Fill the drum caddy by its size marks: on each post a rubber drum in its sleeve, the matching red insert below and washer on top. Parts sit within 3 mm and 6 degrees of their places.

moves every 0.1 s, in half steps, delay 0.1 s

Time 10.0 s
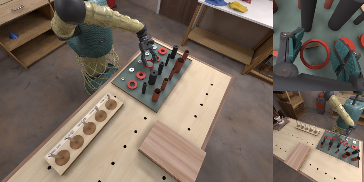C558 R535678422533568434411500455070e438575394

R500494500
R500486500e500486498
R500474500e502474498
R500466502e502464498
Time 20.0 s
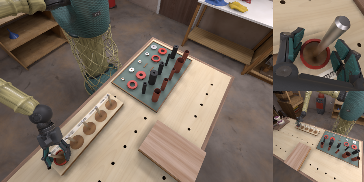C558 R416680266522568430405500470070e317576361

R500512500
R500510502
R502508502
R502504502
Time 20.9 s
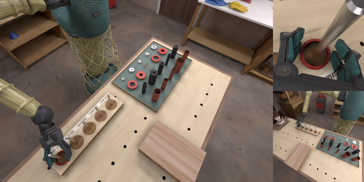C558 R416683266522568430405500470072e318578360

R502500500
R502494500
R502482500
R502458500
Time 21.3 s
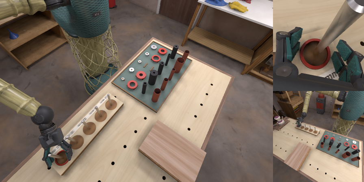C558 R416683266522568430405500470077e318578360

R500430502e480476516
R500408502e476470521
R502396502e478462522
R502392502e478460524
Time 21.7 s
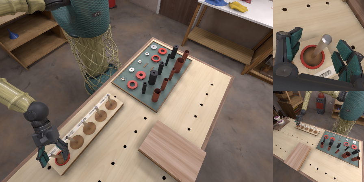C558 R415669266522568430405500470077e314573364

R502392502e478462524
R512400515500498500500e484464522
R530414537500494500500e490468517
R547440559500494502508e497476510
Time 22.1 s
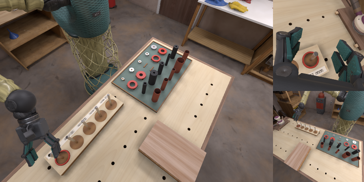C558 R416646267523568430405501469077e309565369

R558472574500494502500
R565496584500494500500
R566506588500494500500e523486491
R565510586500494500500e525486489
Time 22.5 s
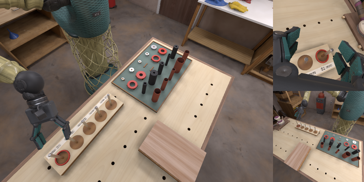C558 R428638283526568431407500464085e310560370

R565510584500494500500e535482486
R567510585500494500500e542480483
R570510587500494500500e548478483
R568510587502492500500e553478484
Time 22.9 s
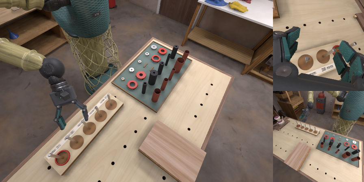C558 R443641302529567432408500461085e318556367

R566508588502492500500e557478484
R563508584500494500500e560478481
R565510586500494500500e568480481
R565512586500494500500e575482482
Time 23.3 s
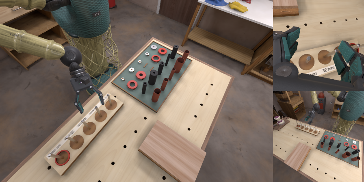C558 R457643321532568434410500456085e331551363

R565510586502494500500e579478486
R565508586502494500500e583478487
R566510588500494500500e589484486
R565510586500492500500
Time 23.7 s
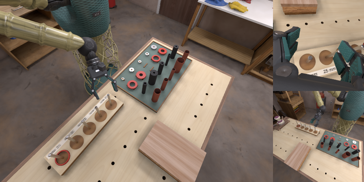C558 R471645340535568435412500453085e349546360

R565510584500492500500
R563510586500494500500e598488498
R566508588500494500500e598496498
R565510586502494500500e601496503
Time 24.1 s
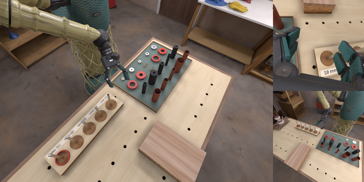C558 R486648359538567437414500449085e371543358

R565510586502494498500e604494509
R565510586500494498500e604496513
R565508586500494500500e606500517
R565510586500492500500e603502521
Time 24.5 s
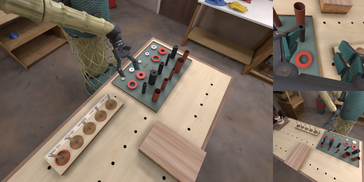C558 R500650378541567439416501445085e394542360

R565510586500492500500e601504525
R563510586500494500500e600506530
R563508586500494500500e598506534
R563510586500494500500e594510536
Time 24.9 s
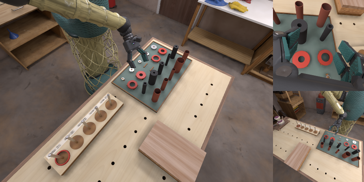C558 R515652397543568440419500441085e418542366

R565510584500494500500e593512540
R565510584500494500500e589512543
R563510586502494498500e587514547
R563514586500492498500e584518549
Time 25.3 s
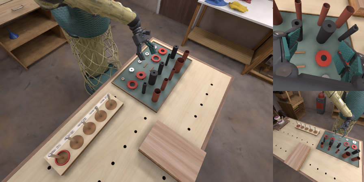C558 R529654416545568442422500438085e439545376

R563520584500492500500e582526550
R559534580500492500500e580536548
R554548573500492500500e575544544
R545564560500492500500e566552537
